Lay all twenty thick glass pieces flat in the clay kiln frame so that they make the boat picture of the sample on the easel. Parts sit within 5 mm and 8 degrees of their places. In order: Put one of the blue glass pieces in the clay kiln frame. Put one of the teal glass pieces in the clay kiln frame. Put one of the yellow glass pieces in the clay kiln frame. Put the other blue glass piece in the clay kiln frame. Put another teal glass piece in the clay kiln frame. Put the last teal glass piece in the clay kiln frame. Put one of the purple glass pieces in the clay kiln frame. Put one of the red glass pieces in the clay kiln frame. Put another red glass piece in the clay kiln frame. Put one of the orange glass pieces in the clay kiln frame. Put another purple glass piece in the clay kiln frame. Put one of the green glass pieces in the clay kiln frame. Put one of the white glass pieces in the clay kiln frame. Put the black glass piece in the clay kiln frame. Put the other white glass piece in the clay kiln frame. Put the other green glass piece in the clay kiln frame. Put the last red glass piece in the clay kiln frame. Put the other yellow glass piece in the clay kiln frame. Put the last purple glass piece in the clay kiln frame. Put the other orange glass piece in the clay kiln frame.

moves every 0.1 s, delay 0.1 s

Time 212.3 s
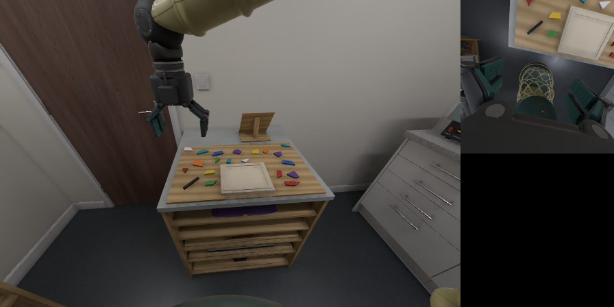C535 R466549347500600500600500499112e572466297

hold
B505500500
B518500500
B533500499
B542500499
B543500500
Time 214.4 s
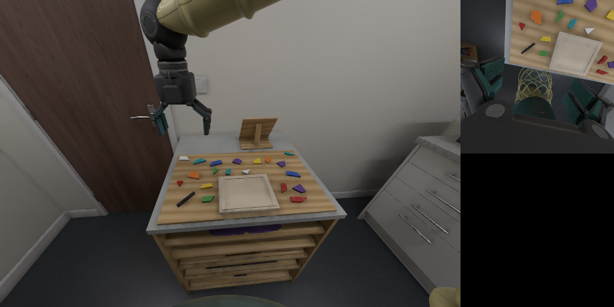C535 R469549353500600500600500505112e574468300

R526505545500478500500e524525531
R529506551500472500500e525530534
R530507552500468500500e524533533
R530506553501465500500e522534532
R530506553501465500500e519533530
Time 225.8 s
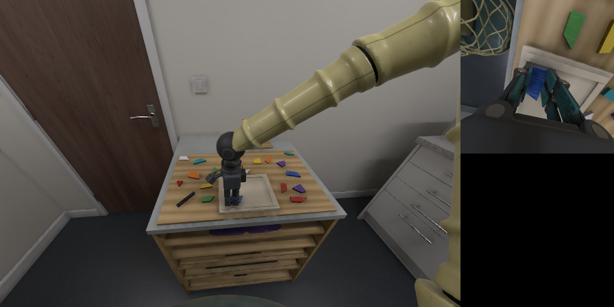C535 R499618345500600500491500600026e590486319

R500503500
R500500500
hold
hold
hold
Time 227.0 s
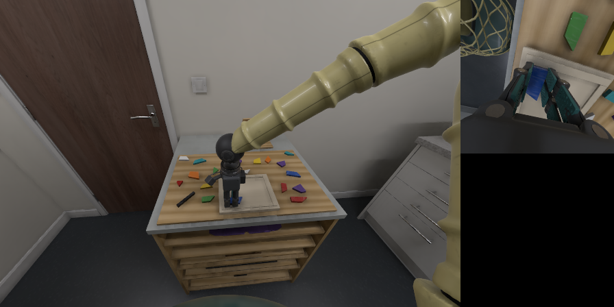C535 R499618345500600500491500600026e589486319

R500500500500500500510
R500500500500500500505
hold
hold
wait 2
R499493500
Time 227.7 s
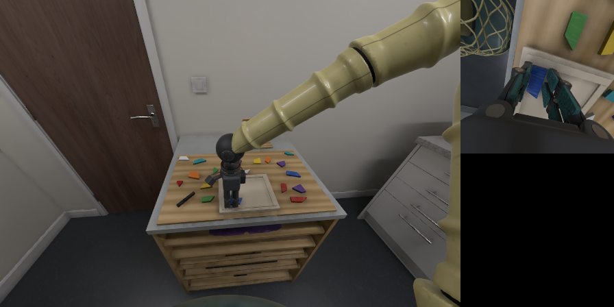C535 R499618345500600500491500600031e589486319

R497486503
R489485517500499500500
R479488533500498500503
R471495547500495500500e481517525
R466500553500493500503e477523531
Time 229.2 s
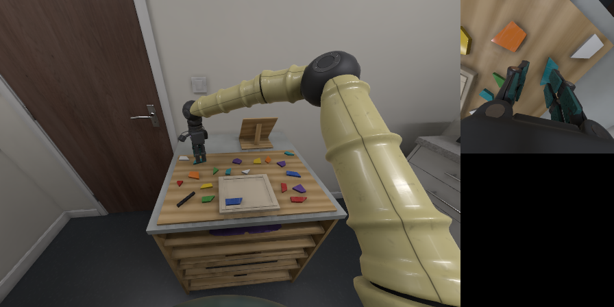C535 R459614410501600499461501592040e553517349

R496504506
R499502501501500500500
hold
hold
hold
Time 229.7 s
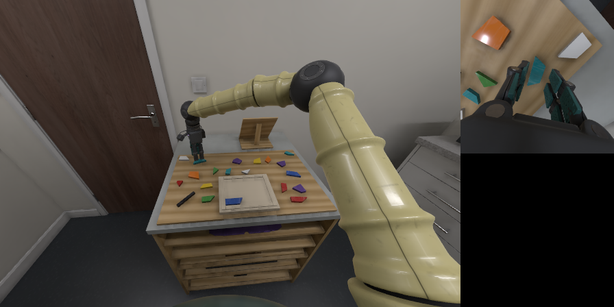C535 R456616414500600500459500591040e550520350

R501508500
R501516501
R501518501
R501515500
R501510499
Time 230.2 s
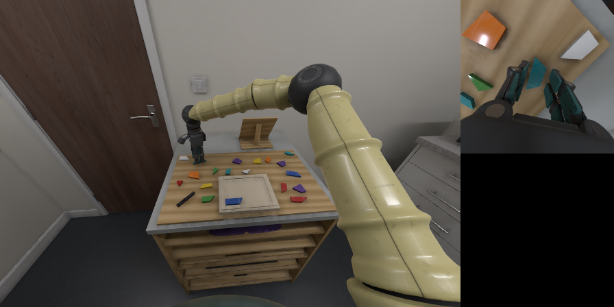C535 R456622414500600500459500591040e550523351

R500505500
hold
hold
R500499499500500500497
hold
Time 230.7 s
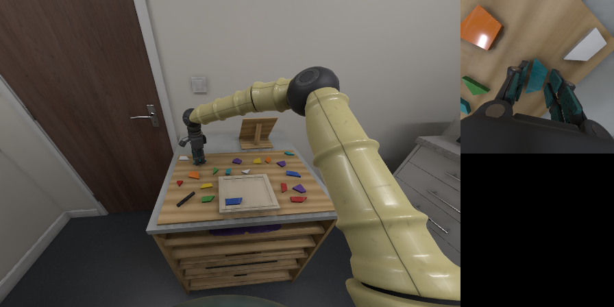C535 R456624414500600500459500591040e549523352

R500500500500500500481
hold
hold
hold
hold
R500500500500500500490
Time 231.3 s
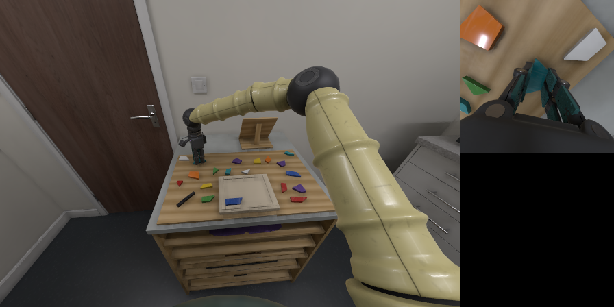C535 R456624414500600500459500591026e549523352

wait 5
R500501500
hold
hold
R500495499
R501487499
R503475496500501500500e507488495
R508467490e514481491
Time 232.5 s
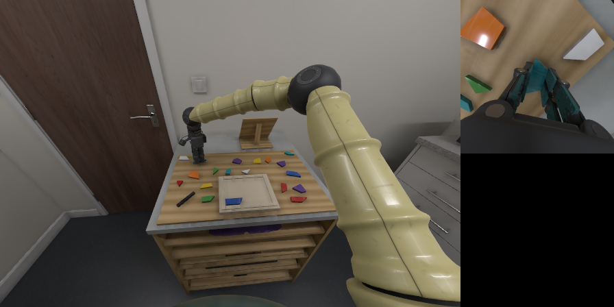C535 R457620414500600500460500591026e551520350

R521475477500503500500e526474486
R533488463500505500500e537472483
R539496457499506500500e541473481
R540499455499507500500e540475479
R539500455499507499500e538477478
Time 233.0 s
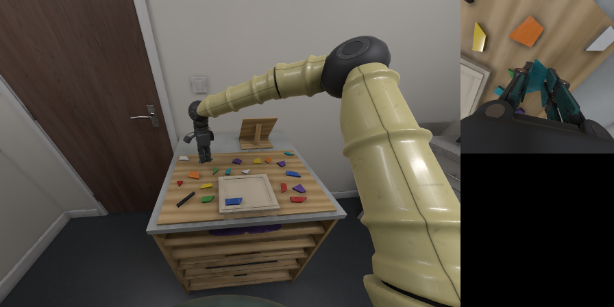C535 R469611400499600501466499594026e566508343

R539500455499507499500e537478477
R540500455499507500500e537480476
R540500455499507500500e536481474
R540500455499507499500e535483473
R539500455499507499500e534484472
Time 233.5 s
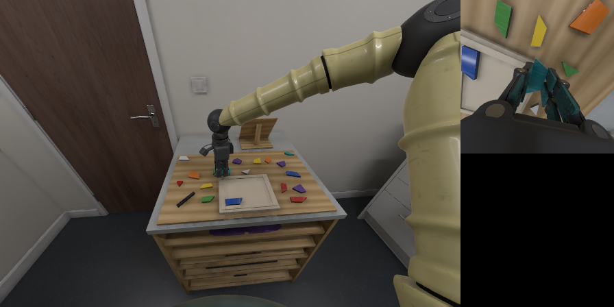C535 R491612375499600501479499598026e587496329

R539501456499507500500
R539501457499506500500
R535502461499504499500
R528504468499503499500e524496479
R517507480
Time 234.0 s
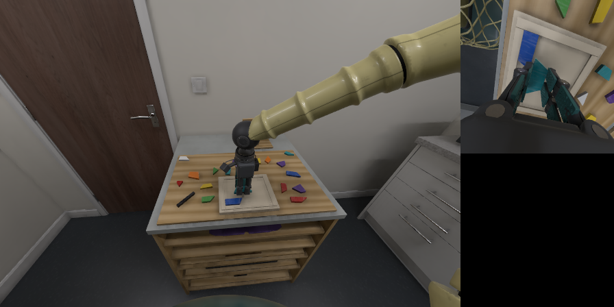C535 R512612352499600501490499599026e605488313

R508509491
R502506498
R500502500
hold
hold
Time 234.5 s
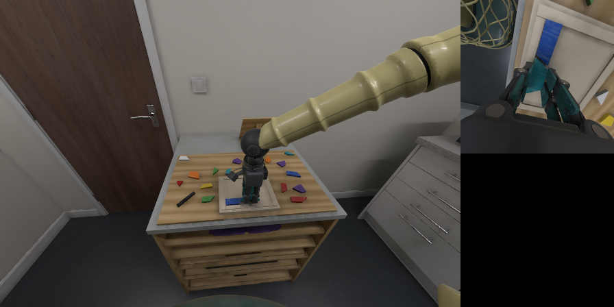C535 R517615347500600500491500600026e609488311

hold
R499502499
R499505499
R499505500
R500503500
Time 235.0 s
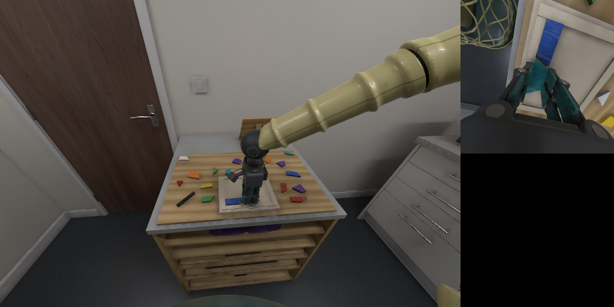C535 R517616346500600500491500600026e608488311

hold
R500501499
R500502500
R500503500
R500500500
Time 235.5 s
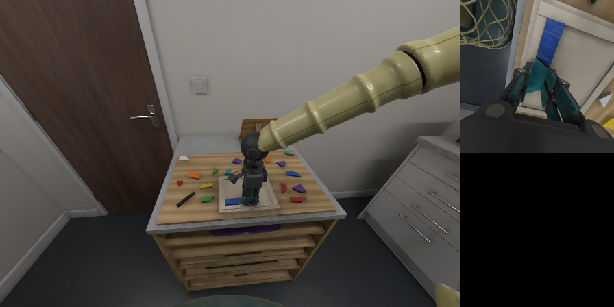C535 R517617346500600500491500600026e608488312

hold
hold
hold
hold
hold
R499499500
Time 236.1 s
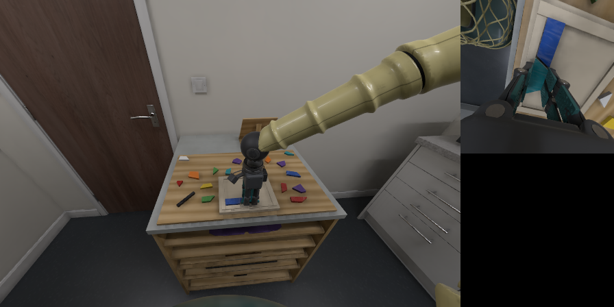C535 R517617346500600500491500600026e608488312

R498499500
hold
hold
hold
R500500500500500500510
R499500500500500500505
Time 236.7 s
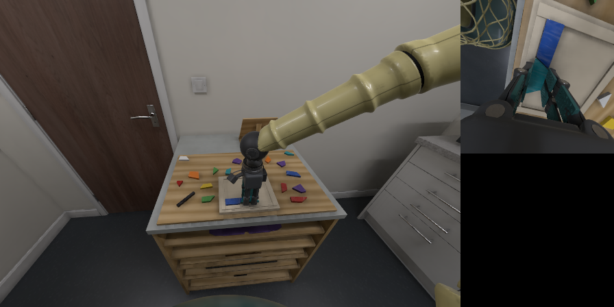C535 R517617346500600500491500600026e607488312

hold
hold
R500499500
hold
hold
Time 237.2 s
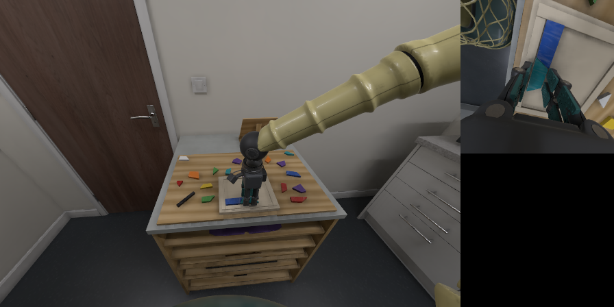C535 R517617347500600500491500600031e607488312

hold
R500495501
R501489503
R504487515500499500500
R507490530500497500507
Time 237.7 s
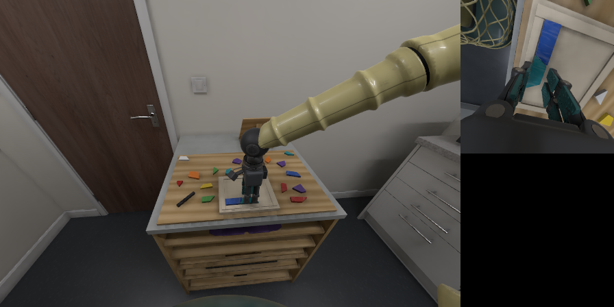C535 R517614348500600500491500600031e608488311

R511495543500494500500e511517511
R514500551500491500512e512523516
R515501555500490500500e508523518
R514501556500490500507e504522518
R514501556501490500500e502521518
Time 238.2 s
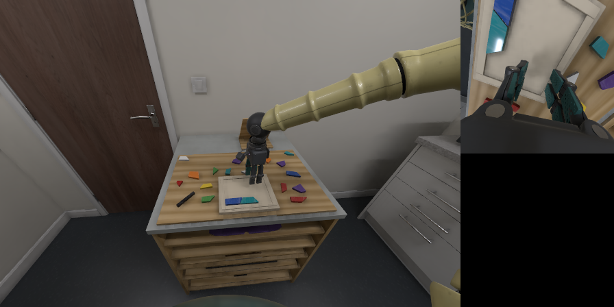C535 R525612377499600499475501597052e614499319

R515502555501489499503e501521518
R515502555501489499500e498521519
R514502554501490500500e496521519
R512502548501491500500e495518517
R510503539501492500500e495515514
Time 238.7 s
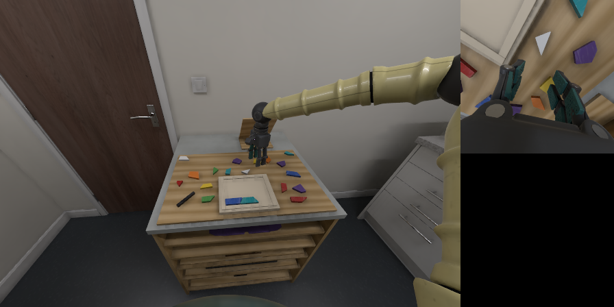C535 R533614406500600499457501590055e613511329

R506505525e496511510
R502507513
R500504504
hold
R500499500501499500500
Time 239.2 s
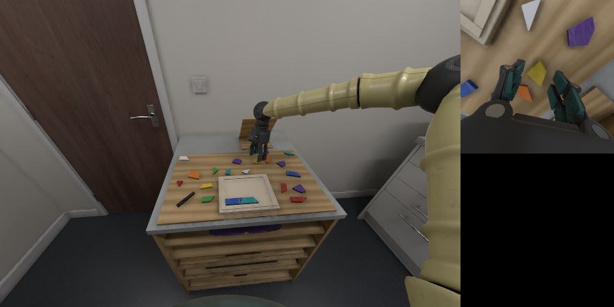C535 R535616413500600499454501589055e612515332

R500500500
hold
R499501499
R499508499
R500515499
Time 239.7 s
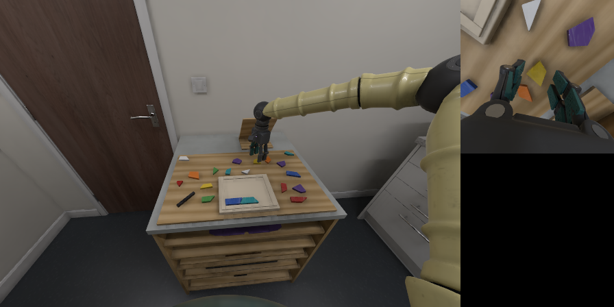C535 R535617413500600500453500588055e612515333

R501518499
R500516499
R499510499
hold
R500501500
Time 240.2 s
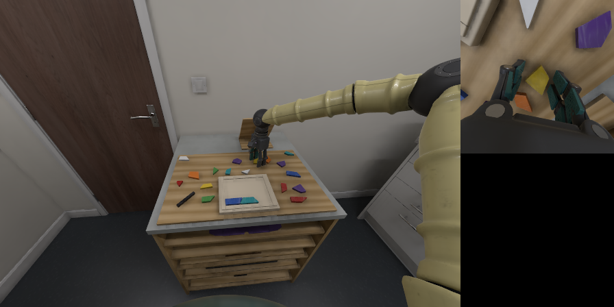C535 R535624413500600500453500588055e611517334

R500500500500500500496
hold
R500500500500500500481
hold
hold
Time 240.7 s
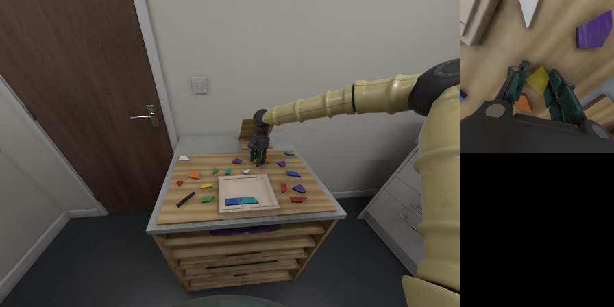C535 R535624413500600500453500588039e611518334

hold
hold
R499500500500500500490
hold
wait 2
R500497499
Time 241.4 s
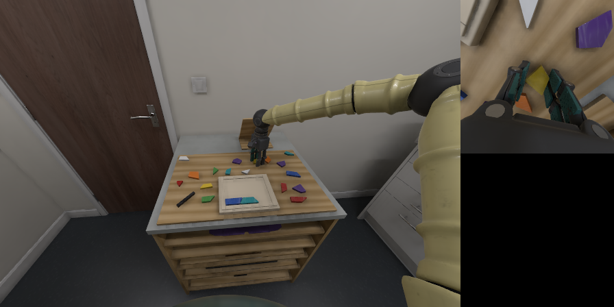C535 R535624413500600500453500588039e611518334

R500494499
R500490500500502500500e502498497
R499486500500506500500e501495496
R498480499500515500500e497487494
R496476496500526499500e492479491
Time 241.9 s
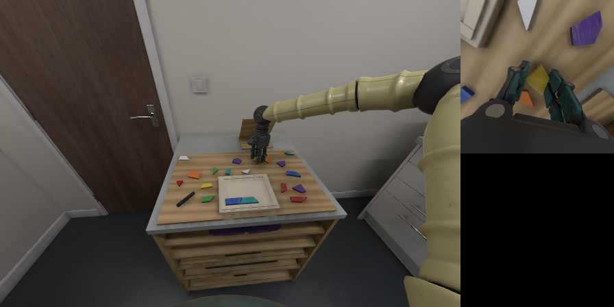C535 R535619413499600500459500591039e611516333

R489479489500537499500e486473489
R482485482500545500500e480469488
R479492478500548500500e475468489
R478498476500548500500e471469489
R477500476500549500500e467469489
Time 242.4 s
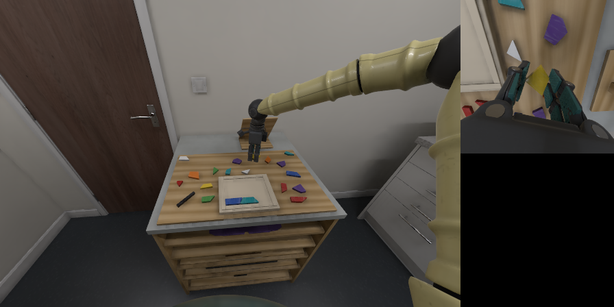C535 R527612405500600500535500594039e603502327

R476500475500550500500e463469488
R476500474500551500500
R476500474500552500500
R475499474500553500500
R475500474500553500500e448473479
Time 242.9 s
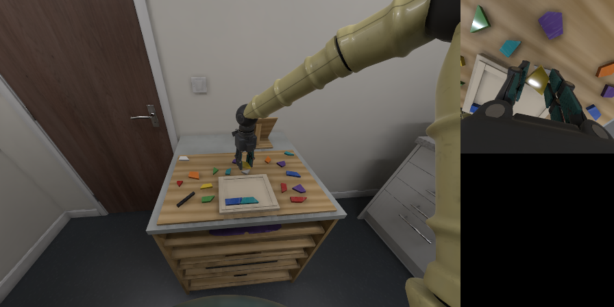C535 R512612389500600500599499513039e574480317

R475500474500553501500
R476500474500553501500
R478500476500548500500
R480501479500541500500e454488480
R485504484500530500500
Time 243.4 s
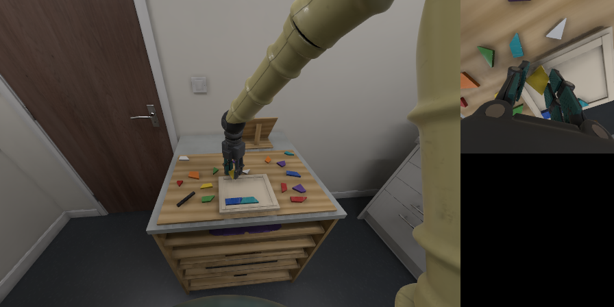C535 R501612377501600501575500433039e549470306

R490506489499518501500
R493507493499509501500
R497506497
R499504499
hold
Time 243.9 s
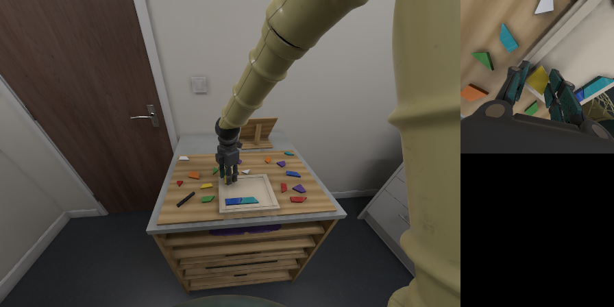C535 R497615373500600500556500417039e538469302

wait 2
R500501500
R501504500
R501505500
R500505500
R500505500
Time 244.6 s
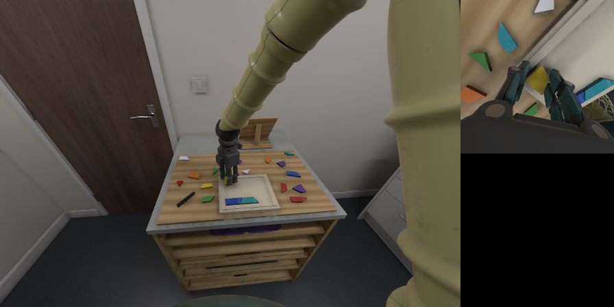C535 R497617373500600499556500417039e537470304

R500504500
R500503500
R500502499
R500500500
hold
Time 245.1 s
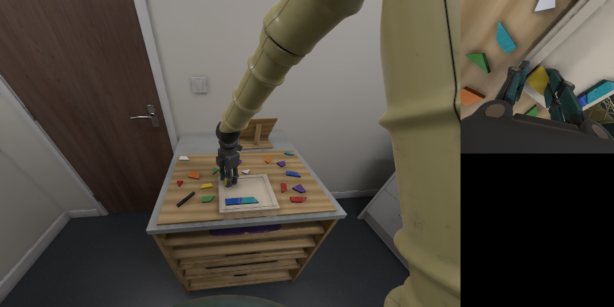C535 R497618373499600500556500417039e537470304

hold
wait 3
R499499500
R498499501
hold
R499500501
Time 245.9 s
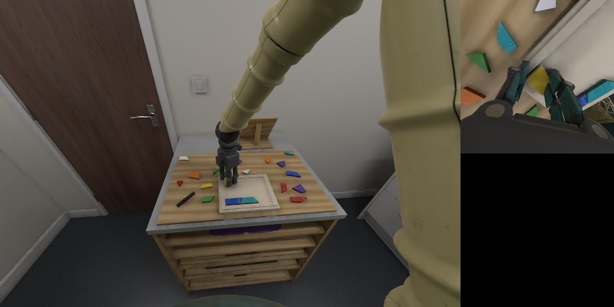C535 R496618373500600500556500417039e537470304

hold
hold
R500500499501500500510
R500500499500500500506
hold
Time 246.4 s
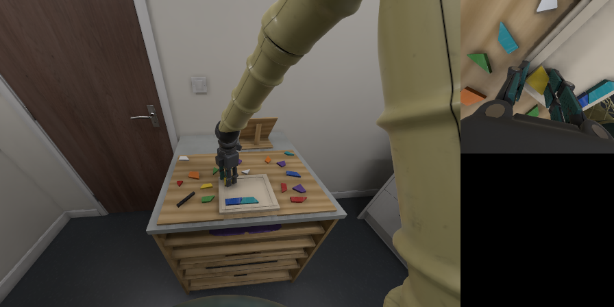C535 R496618373500600500556500417046e537470304

R500500501500500500500
hold
hold
R500492499
R504486500
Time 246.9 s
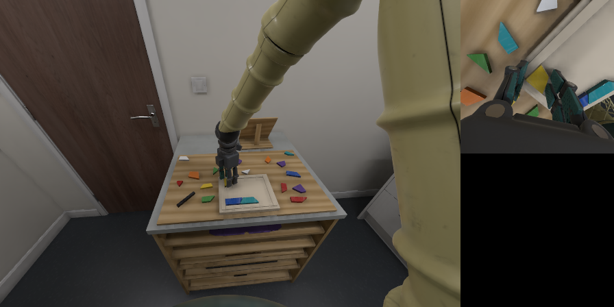C535 R496618373500600500556500417045e537470304

R520485504500503500500
R537489508500506500500
R552495511500512500500e526495497
R560499512500518500500e526497499
R563500513500521499500e523499500
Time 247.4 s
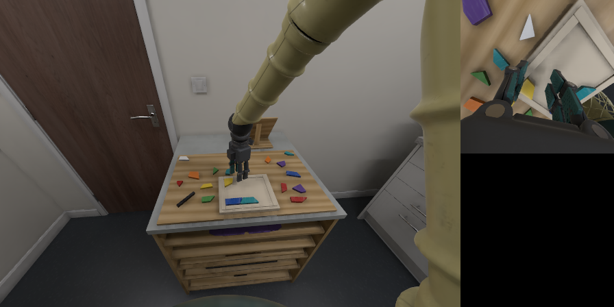C535 R514613377500600500544500410045e549467301

R563501514500521499497
R563501513500522499500
R563501513500522499500
R562500513501522499500e519503504
R562501513501521499500
